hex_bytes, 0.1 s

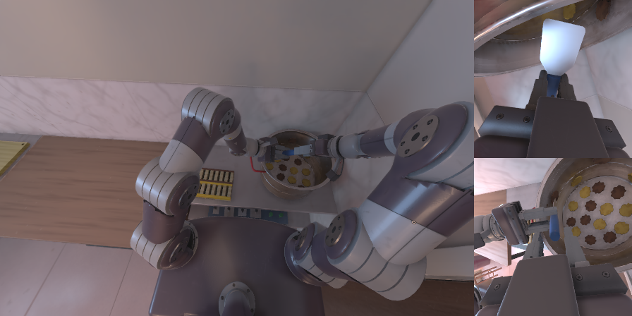R 243 513 366, -45 77 44, 89 43 16, 38. L 203 582 408, 89 43 15, 8 -47 88, 21. Base. Camera 1613, 0 83 55, 100 0 0

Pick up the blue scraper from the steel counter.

7F77FE89580080080099C800800800800800800FFF800800800
